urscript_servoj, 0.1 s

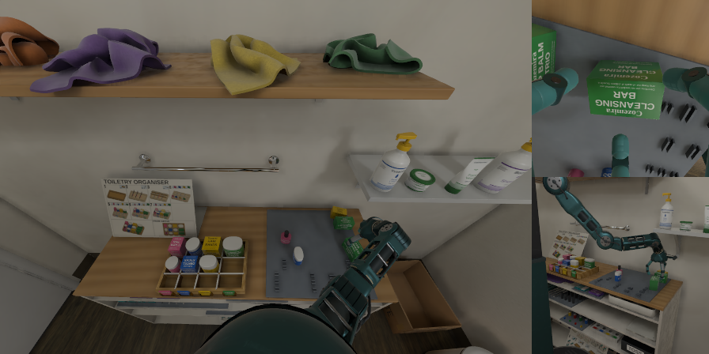R joints 44 36 63 30 -63 141, 531 -341 106, 12 4 -99, -98 16 -11, 86, tips 0 -51 152, 44 26 152, -45 26 153. Torso joints 726. Base. Head 8 44. Camera 111 11 845, 71 10 -69, 14 -99 0
servoj([0.7623, 0.6227, 1.0970, 0.5257, -1.0925, 2.4660])
rq_move(106)
set_thumb([0.000, -0.051, 0.152])
set_index([0.044, 0.026, 0.152])
set_middle([-0.045, 0.026, 0.153])
set_torso([0.726])
set_base([0.000, 0.000, 0.0000])
set_head([0.1392, 0.7667])

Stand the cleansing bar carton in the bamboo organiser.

servoj([0.7634, 0.6182, 1.0529, 0.5399, -1.0518, 2.4381])
rq_move(107)
set_index([0.045, 0.026, 0.152])
set_middle([-0.045, 0.025, 0.153])
